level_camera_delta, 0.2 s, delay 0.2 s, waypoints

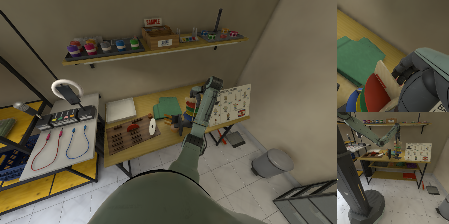R 198 575 627, -1 100 0, -23 0 97, 70, tips 15 10 148, 27 100 150, 6 100 150, -14 102 146. Base. Head -11 48. Camera 1663, 0 74 67, 100 0 0

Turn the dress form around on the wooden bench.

R500500506500535499498t507501500m500500500r498500500 B500500501
